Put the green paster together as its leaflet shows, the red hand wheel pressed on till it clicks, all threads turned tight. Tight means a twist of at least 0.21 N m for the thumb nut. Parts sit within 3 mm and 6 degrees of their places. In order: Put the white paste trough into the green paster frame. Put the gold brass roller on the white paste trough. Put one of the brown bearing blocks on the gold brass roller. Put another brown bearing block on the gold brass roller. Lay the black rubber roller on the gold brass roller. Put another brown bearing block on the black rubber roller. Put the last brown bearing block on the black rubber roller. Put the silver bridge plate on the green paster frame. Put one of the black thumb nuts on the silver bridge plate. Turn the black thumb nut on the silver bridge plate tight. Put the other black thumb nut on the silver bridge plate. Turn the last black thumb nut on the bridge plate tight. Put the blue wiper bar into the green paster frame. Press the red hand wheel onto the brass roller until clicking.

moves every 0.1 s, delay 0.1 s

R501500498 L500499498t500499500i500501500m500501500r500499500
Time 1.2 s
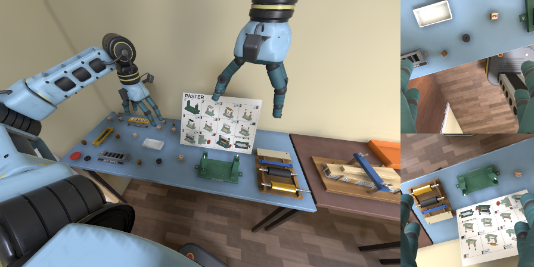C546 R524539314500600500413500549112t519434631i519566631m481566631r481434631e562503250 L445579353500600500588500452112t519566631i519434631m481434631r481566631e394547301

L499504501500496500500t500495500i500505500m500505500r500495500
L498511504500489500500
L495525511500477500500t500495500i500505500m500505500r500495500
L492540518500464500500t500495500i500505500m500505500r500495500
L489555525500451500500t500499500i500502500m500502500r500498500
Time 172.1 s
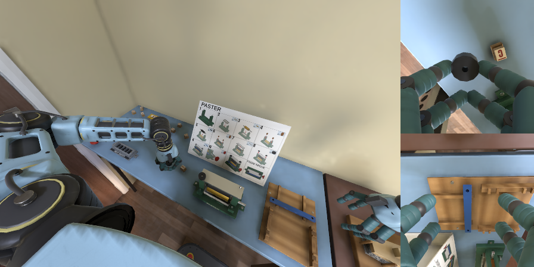C546 R618623277479597512451500413066t519459631i519541631m481541631r481459631e619560195 L468630331500600501585499552024t519518631i519478631m481494627r481507627e397556306

L567451474499458500500
L570458473499455500500i500519493r500496498
Re500500500 L574466472500453500500e571489541
L578475471500451499500e580489536
L580484470500450499500
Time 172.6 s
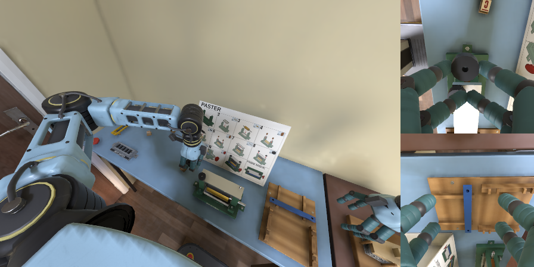C546 R618623277479597512451500413066t519459631i519541631m481541631r481459631e619560195 L495613320499600501541500591024t519518631i519478631m481493627r481506627e416553322

L581492470500450499500
L582497470500450499500
L579501471500451499500
L573504473500455499500
L558510478500463498500
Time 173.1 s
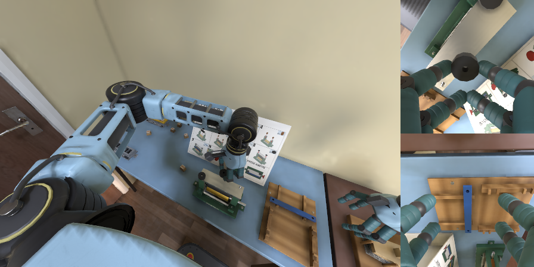C546 R617622277479597512451500413066t519459631i519541631m481541631r481459631e619560195 L524610310499600500481499598024t519518631i519478631m481493627r481506627e450550329

L538518485500475498500
L520520491i500520493m500505498
hold
L502507498500498499500
hold
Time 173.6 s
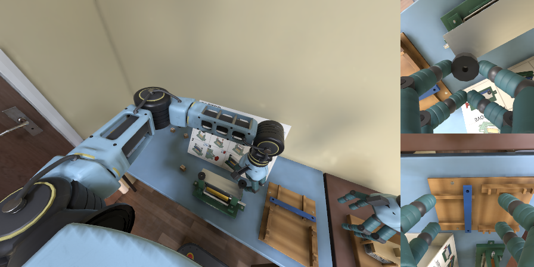C546 R617622277479597512451500413066t519459631i519541631m481541631r481459631e619560195 L540615304500600500449500586024t519518631i519478631m481494627r481506627e467553327

hold
hold
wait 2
L498500500
L497500501
hold
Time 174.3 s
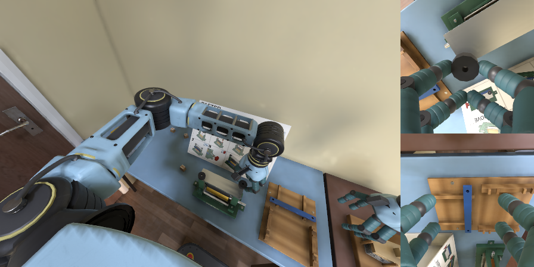C546 R617622277479597512451500413066t519459631i519541631m481541631r481459631e619560195 L540616304500600500448500586024t519518631i519478631m481494627r481506627e467554327

L498499500m500504498
hold
hold
L498501500
L498503501
L497505501
